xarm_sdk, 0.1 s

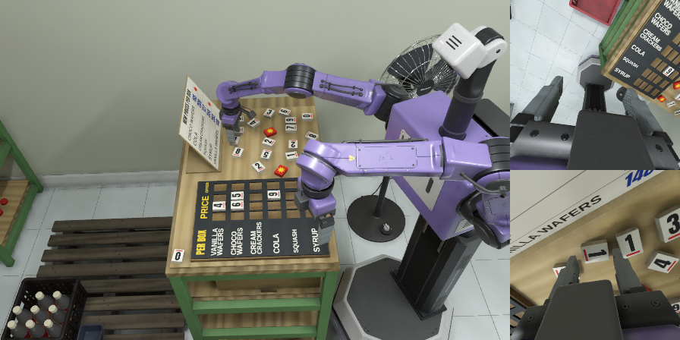R 486 -608 58, 0 0 -100, -60 -80 0, 53. L 500 100 404, 0 0 -100, 0 -100 0, 94. Base. Camera 801 624 1262, -20 -63 -75, -93 35 -5
right.set_servo_cartesian([485.6, -607.7, 58.1, -179.9, 0.0, -37.1])
right.set_gripper_position(477)
left.set_servo_cartesian([500.0, 100.3, 403.8, 179.9, 0.0, 0.0])
left.set_gripper_position(850)
base.move(0.0, 0.0, 0.0)

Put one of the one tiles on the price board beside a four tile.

right.set_servo_cartesian([485.7, -607.9, 53.3, -179.9, 0.0, -37.1])
left.set_servo_cartesian([500.3, 99.8, 403.7, 180.0, 0.0, 0.0])
